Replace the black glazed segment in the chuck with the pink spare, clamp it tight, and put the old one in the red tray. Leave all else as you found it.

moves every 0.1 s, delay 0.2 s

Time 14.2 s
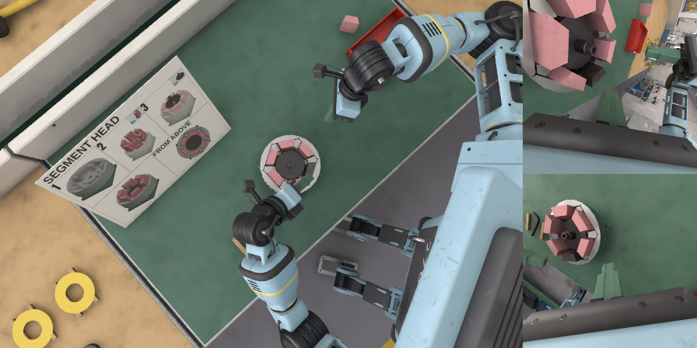C584 R544723310478594474514530594000e628684347 L530724271563555555543417535012e524722175

L466495462485506526500
L465502461485506526509
L466512462485507524500e474468478
L468521464485507522500e479472478
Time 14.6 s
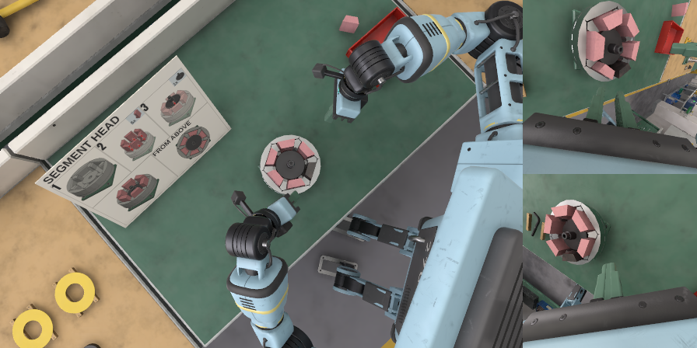C584 R544723309478594474514530594000e628684347 L518722258544581540568441543022e515713170

L469531466485506521500
L472538468486506519500
L473538470486507518500
L475535472487506516500
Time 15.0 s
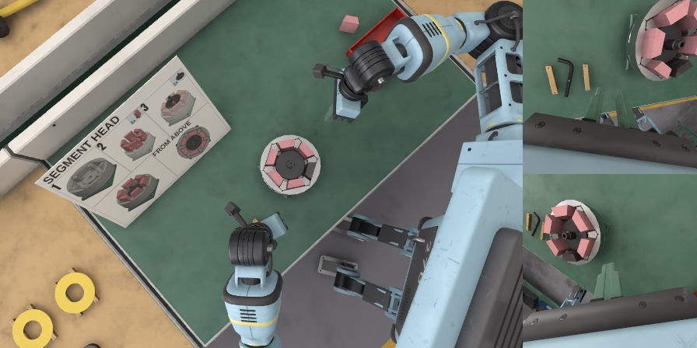C584 R544723309478594474514530594000e628684347 L505733242517597517586477545022e507703161

L481526478490504512500
L488517486493503508500
L494508494
hold
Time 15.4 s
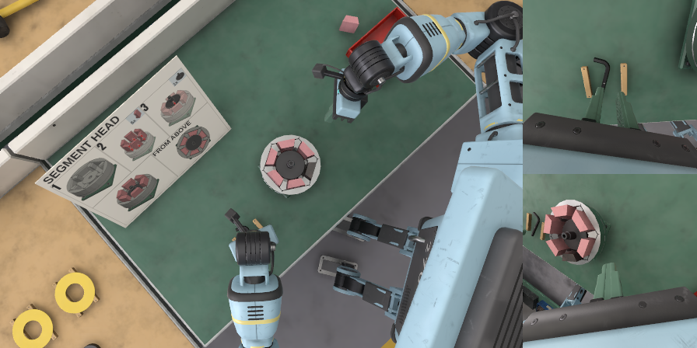C584 R544723309478594474514530594000e628684347 L495746232497600500592502539022e505702156

hold
hold
L500506500500500500503
L499512501500500499495
L498519502
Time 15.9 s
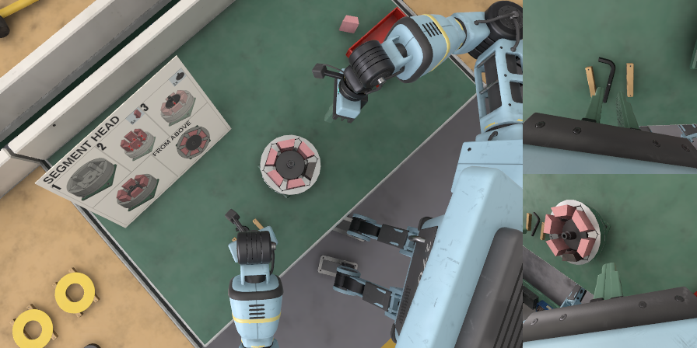C584 R544723309478594474514530594000e628684347 L494747231495600498592505539022e505702156

L498523502501500499500
L499523501
L499519500
L499510500
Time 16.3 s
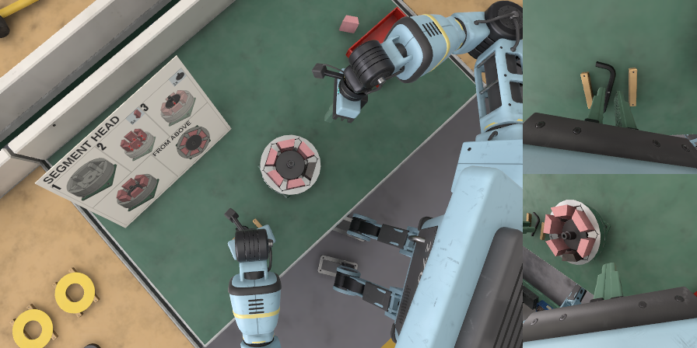C584 R544723310478594474514530594000e628684347 L494756232497600498592503539017e507705156

L499503500500500500483
L500500500
hold
hold
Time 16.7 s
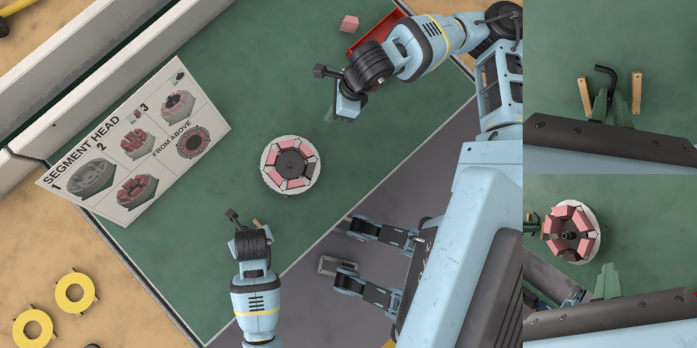C584 R544723309478594474514530594000e628684347 L493760231497600498592503539008e508707156

L500499500
L500495500
L500489500500501500500
L500481500500503500500
L500476500500508500500
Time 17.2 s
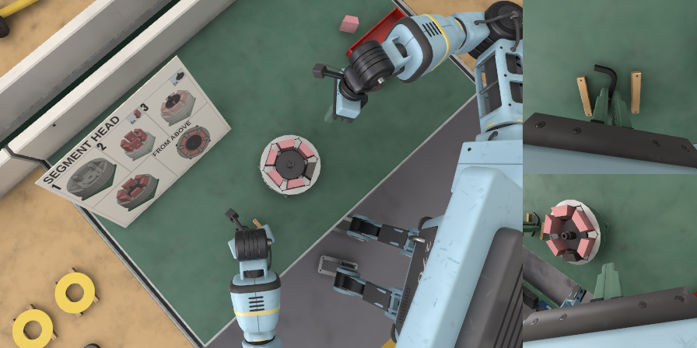C584 R544723309478594474514530594000e628684347 L494759232497600498592503539008e508707156

L502481499500523500500
L504491498500538500500
L505498498501546500500
L504499498501549499500
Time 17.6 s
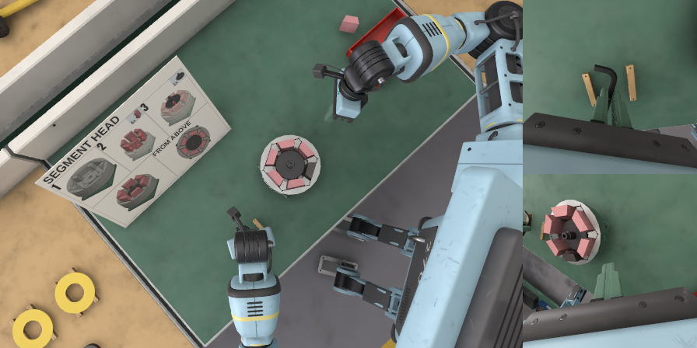C584 R544723309478594474514530594000e628684347 L494751231497600499597503522008e505702156

L504500498500549500500
L504499498500545501500
L504500499500534500500
L502500499500521500500
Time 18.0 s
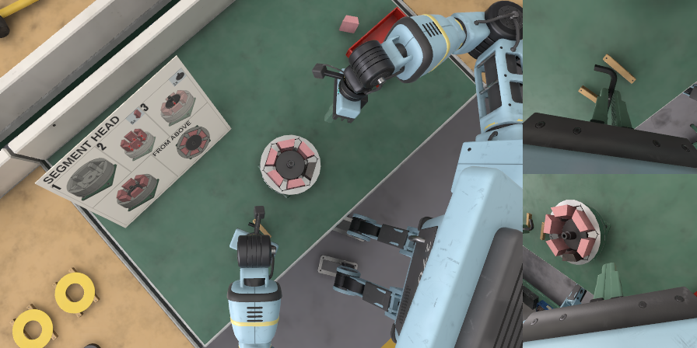C584 R544723309478594474514530594000e628684347 L496750230497600501589503454008e503698153

L501500499500510500500
hold
hold
L500504500500501500500
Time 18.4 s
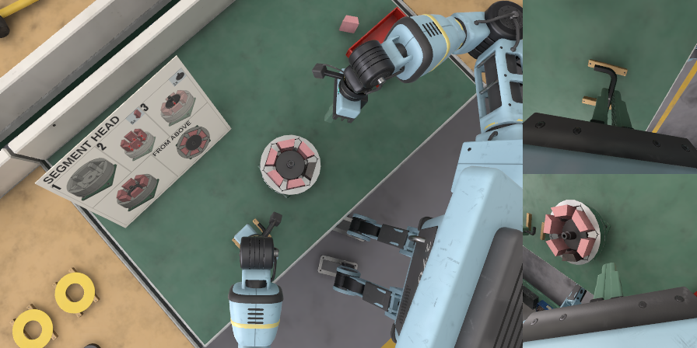C584 R544723309478594474514530594000e628684347 L497750230498600502567503426008e502696152

L499508500
L499511500
L499512500500500500500
L500511500
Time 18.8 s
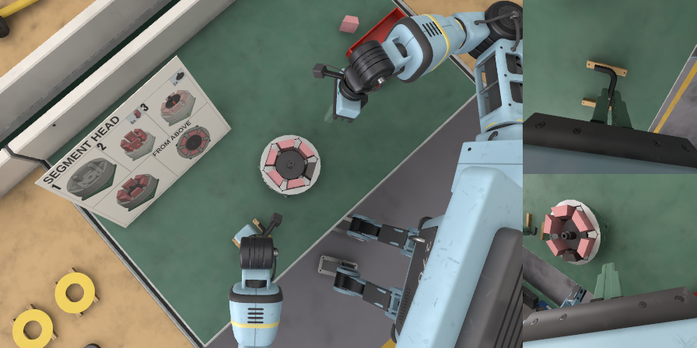C584 R544723309478594474514530594000e628684347 L497752230498600502566503425008e503697152

L500508500
L500504500
L500502500500500500514
L500500500500500500511
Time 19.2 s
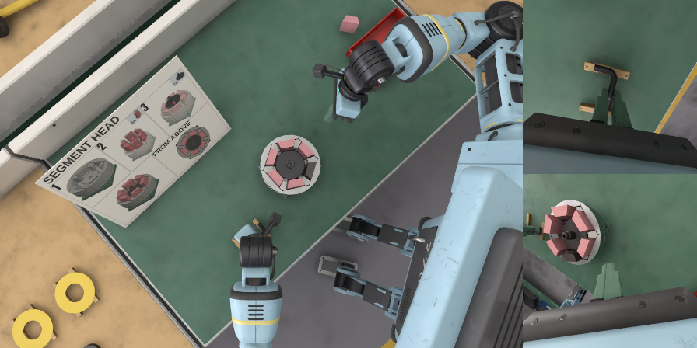C584 R544723309478594474514530594000e628684347 L497757230498600502566503425008e504699152

hold
hold
L500500500501500501500
L498501498505500504500
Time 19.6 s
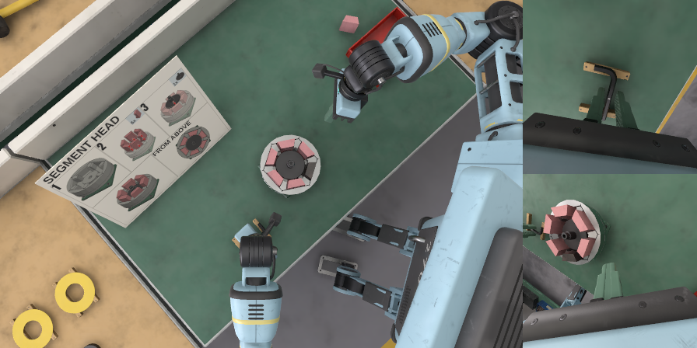C584 R544723309478594474514530594000e628684347 L497757230498600502566503425019e504699152

L495502496510500509500
L491502494517500515500e505512462
L490501494522500519500
L492500494520500517500
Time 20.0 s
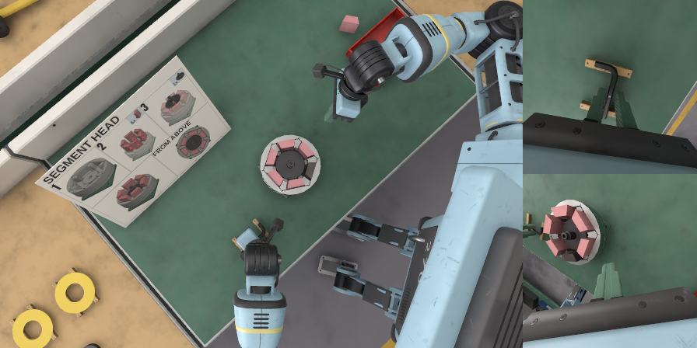C584 R544723310478594473514530594000e628684347 L495757229488599513564517426019e504700147

L494498496515500513500
L497500498508500507500
hold
hold
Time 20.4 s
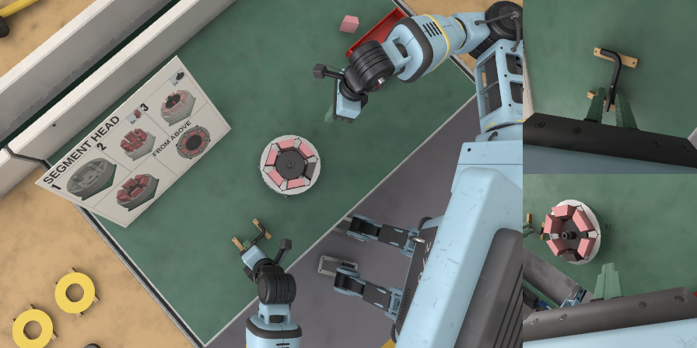C584 R544723309478594474514530594000e628684347 L492757227467587538557550435019e508706129

hold
L500501501
L500502502500499500481
hold
hold
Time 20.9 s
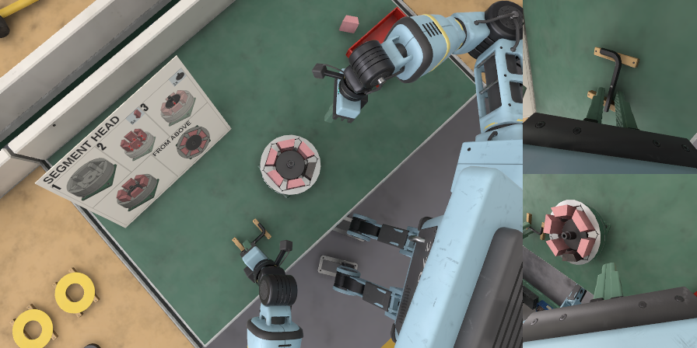C584 R544723309478594474514530594000e628684347 L492758227467586538557550435013e508706129

hold
L500499500
L500493500
L500485500
L500475500
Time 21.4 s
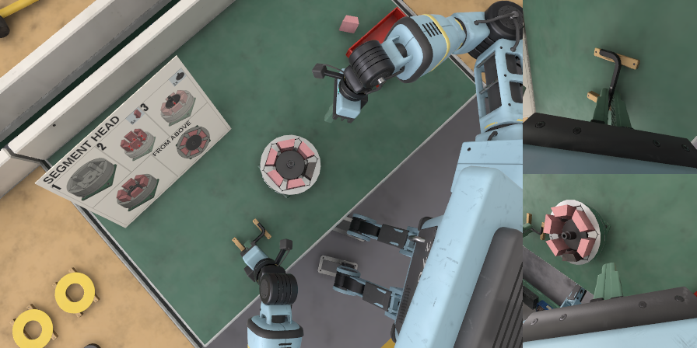C584 R544723309478594474514530594000e628684347 L492758227467587538557550435007e508706130

L500469500
L500472500
L500480500
L500490500
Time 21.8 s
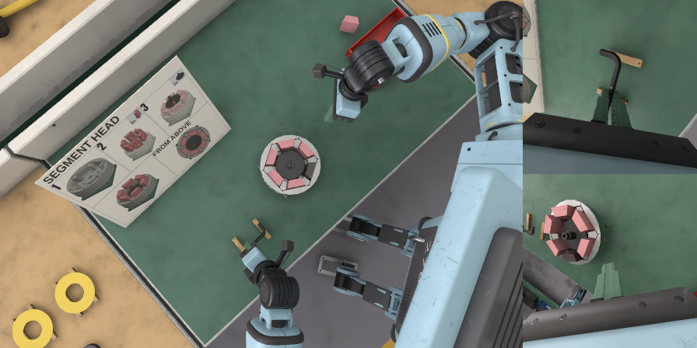C584 R544723309478594474514530594000e628684347 L492746227467586538557550435007e506701129

hold
L500500500
hold
L500499501
L503498504502498496500
L508496509505495491500
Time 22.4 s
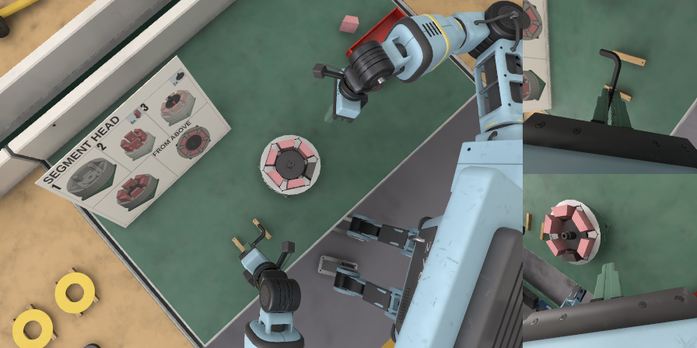C584 R544723309478594474514530594000e628684347 L492743227467587537557550435007e505700130

L515492517509489483500
L521488524512484476500
L525485528512481470500
L526484530510480467500
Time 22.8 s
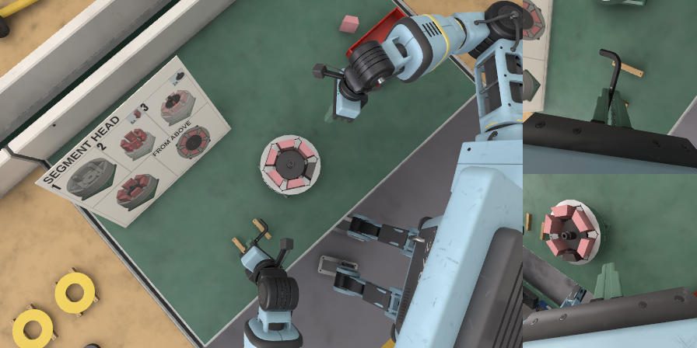C584 R544723309478594474514530594000e628684347 L495741231475588541569546444007e506701132

L526483531508480466500
L526483530506480465500
L527482530504481464500
L527482529501482464500
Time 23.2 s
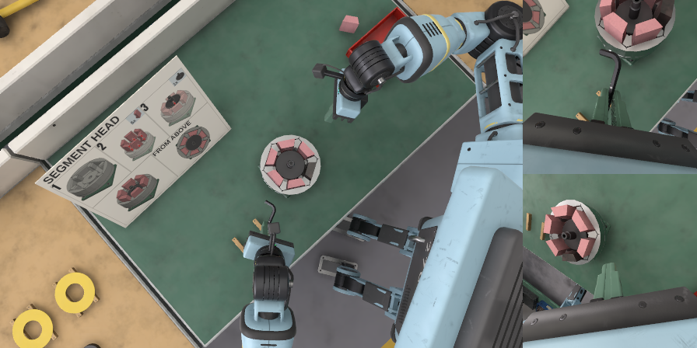C584 R544723309478594474514530594000e628684347 L508733245507585552597506477007e508708144

L526482529498483464500
L526482529496484463500
L526481529494485463500
L525482528492487464500
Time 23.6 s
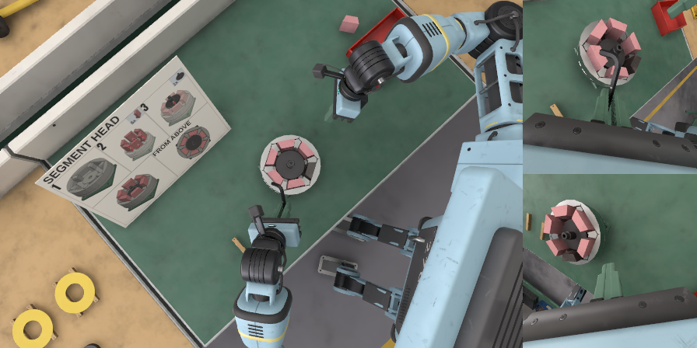C584 R544723309478594474514530595000e628684347 L518727256532576557592461501007e510711153

L524484526490490466500
L521489523490492469500
L514500515493495480500
L507513507496497490500
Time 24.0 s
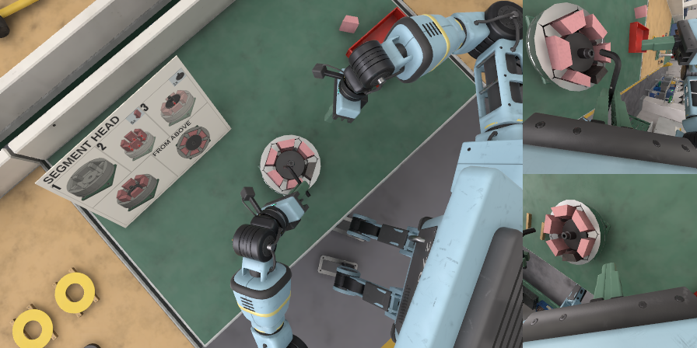C584 R544723309478594474514530595000e628684347 L529719268557558558556421524007e514714166

L502517502
L500515500
L500508500
hold
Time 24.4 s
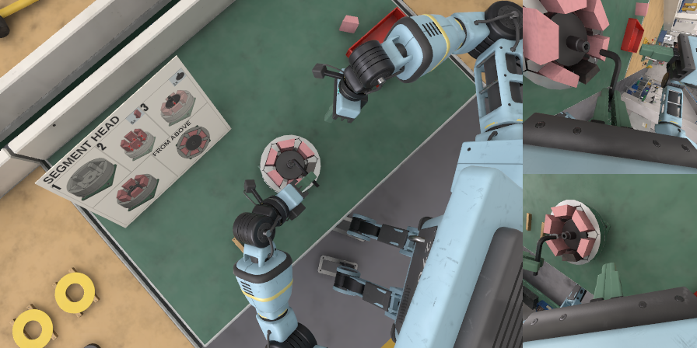C584 R544723309478594474514530594000e628684347 L533722273565550557538413533007e518717170

hold
hold
L499502499
L498504499500500501500
L498507499
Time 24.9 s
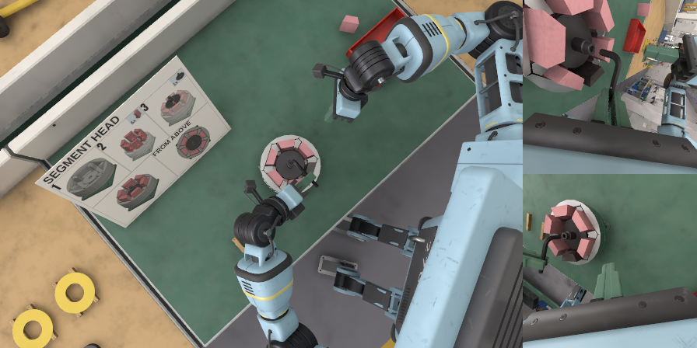C584 R544723309478594474514530594000e628684347 L533724273565550557538414533007e518718170

L500509500
L500507500
hold
hold
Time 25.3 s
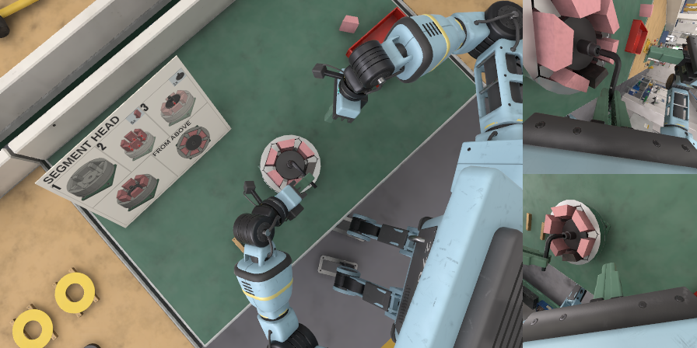C584 R544723309478594474514530594000e628684347 L532727272565551557539414533007e519718170

L501500500
L501500500500500501500
hold
L500500501
L500502501
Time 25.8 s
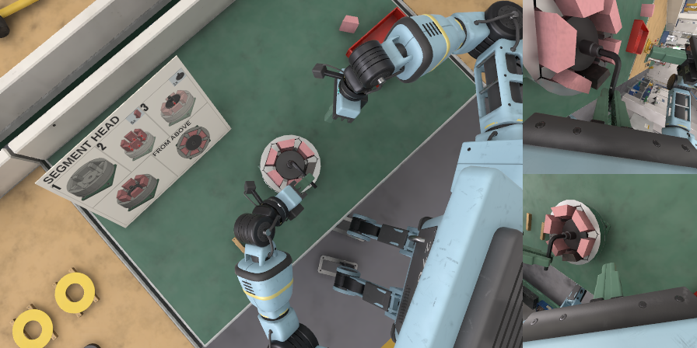C584 R544723309478594474514530594000e628684347 L533728272564551557539414533007e519718169

L500503500
L500504500
L500505500
hold
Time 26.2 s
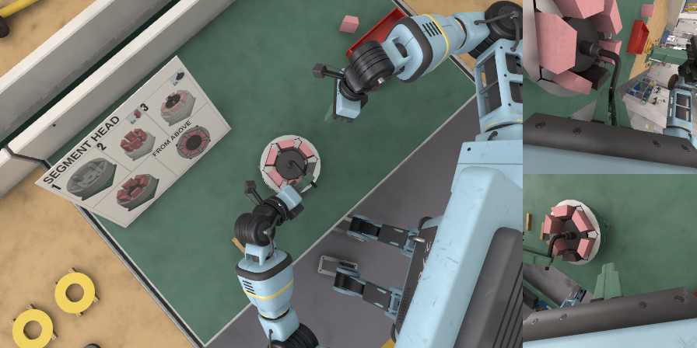C584 R544723309478594474514530594000e628684347 L533728273564551557540414533007e519719169

hold
hold
hold
L502500502500495500500
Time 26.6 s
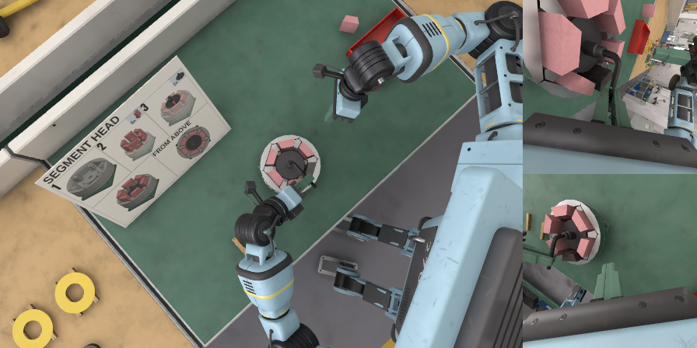C584 R544723310478594473514530594000e628684347 L533730273564551557540414533007e519719169

L503500504500489500500
L504500505500487500500
L504500506500487500500
L504501507500486499500
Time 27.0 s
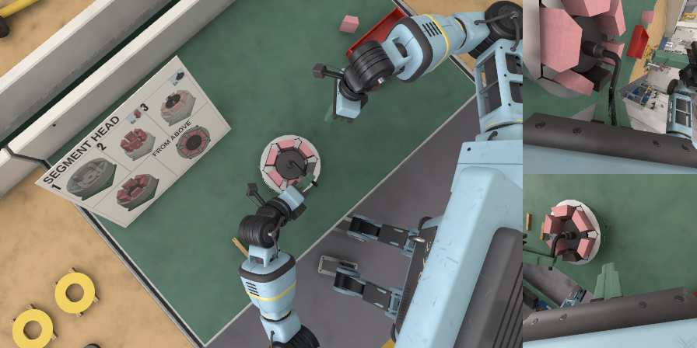C584 R544723309478594474514530594000e628684347 L533730273560552562537414536007e520721167

L504501508500486499500
L504501508500486500500
L503501508500487500500
L503501507500488499500
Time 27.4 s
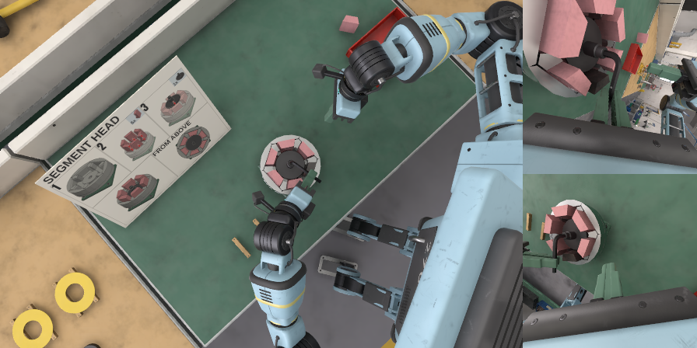C584 R544723309478594474514530594000e628684347 L535729276546552572530414542007e521724163

L502501507500489499500
L502501505500493499500
hold
hold
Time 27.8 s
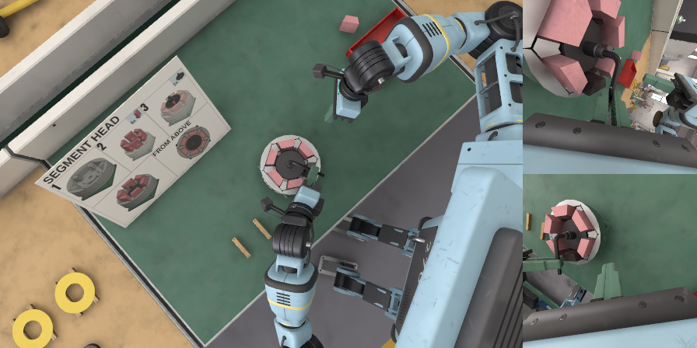C584 R544723309478594474514530594000e628684347 L536729279530551580521414547007e525727162

L500501501499500500514
L500501501499500500513
hold
hold
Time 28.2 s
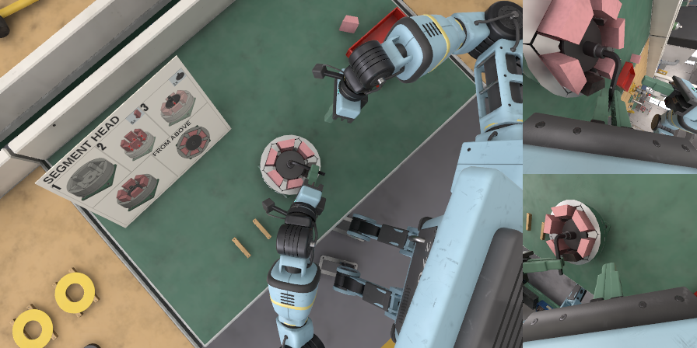C584 R544723309478594474514530594000e628684347 L536729279529552580520414548015e525727162

R499500499 L500500499
R496500495501499500500 L499498496
R492501489 L497495492
R485501478502498499500 L491490485500503500500
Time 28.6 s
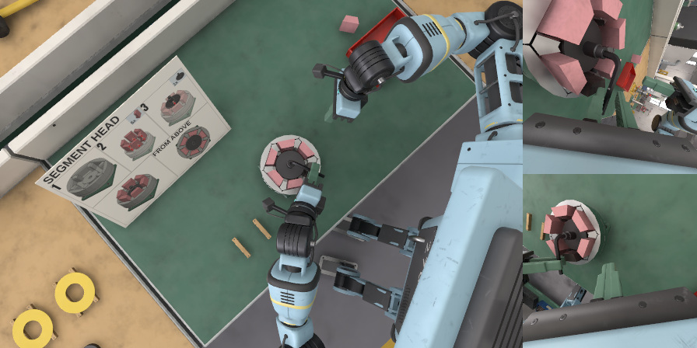C584 R544723309478594474514530595000e627685347 L536729279530552580520414548020e524727162

R479502468504497499500 L485488479500507500500
R474502462506495498500 L473490478499516501500
R473502459507493497500 L462492479498526502500
R474501461509490495500e435508480 L458492480499530502500
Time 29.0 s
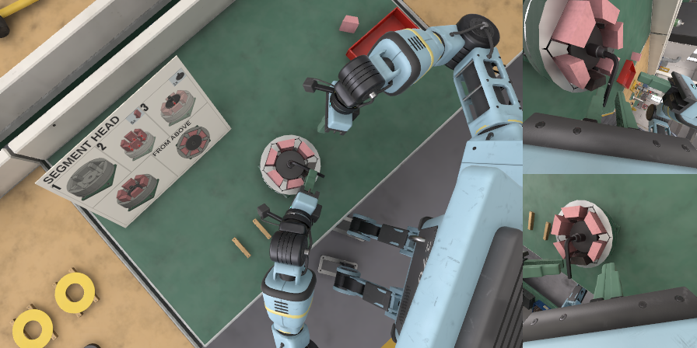C584 R537724299481595477510525596000e609699343 L531725272535552578524415546020e519723157

R476502464511488494500e438491483 L460492481501530500500
R480502468511488494500e445482484 L466492483502526499500
R484504472510489494500e454482484 L471494485502522499500
R486503476509489495500e461480484 L474493487502520500500
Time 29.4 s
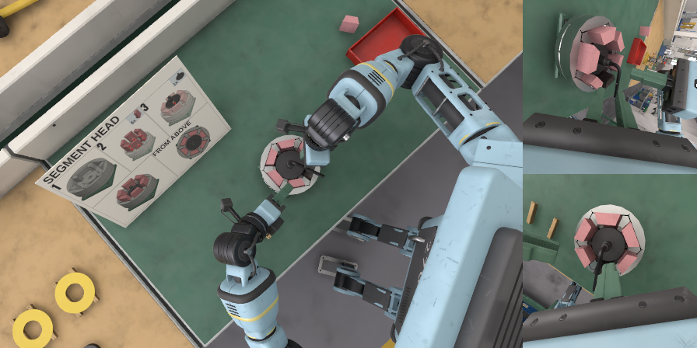C584 R527724284489599487498513599000e588699337 L516723264560554559541416535020e512712163

R492510483506492496500e476485489 L479496490502516499500
R499517491503495497500e491491496 L484498492502512499500
R503517497e500496502 L492500496
R504512501e503496505 L498500499
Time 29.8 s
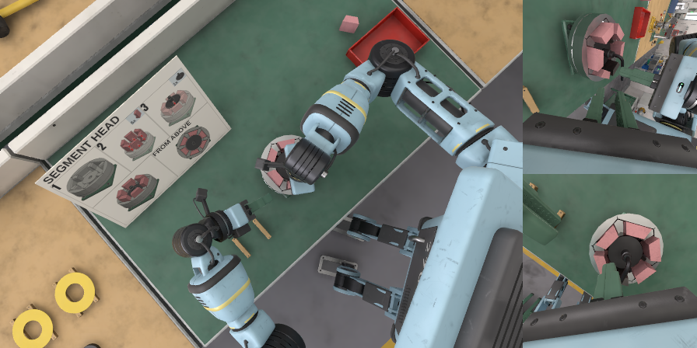C584 R521728274499600499483500599000e571691330 L503720258577550539547414518020e509696178

R511506505e510493510 L499501500499500500500
R519502510e518492514 L499499500
R519500524500500500500
R514501535
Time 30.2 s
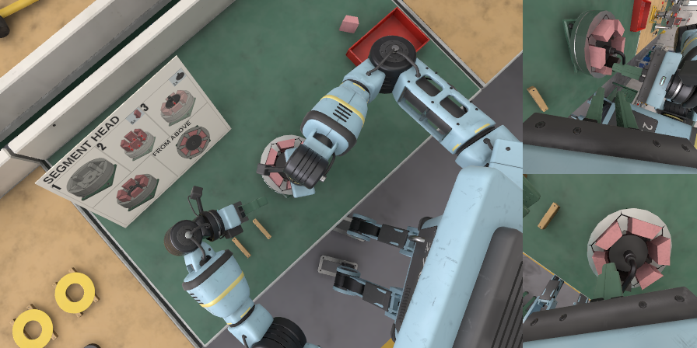C584 R524733274500600500482500598000e573690332 L502720257579550536548414516020e509695179

R499500539
R483500537
R468499523
R460499505
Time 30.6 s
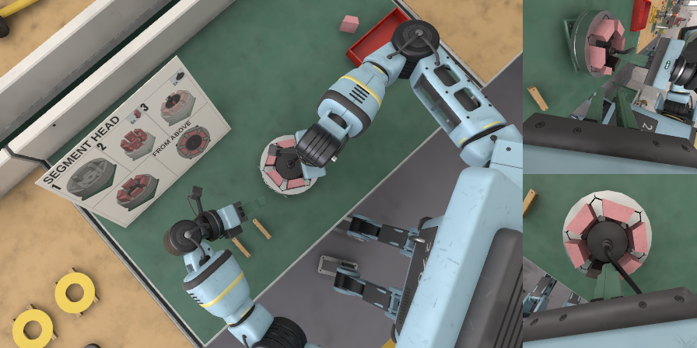C584 R529732286500600499482501598000e584687339 L502720257579550536548414516020e509695179

R463499484
R473499469
R491499461
R510500461
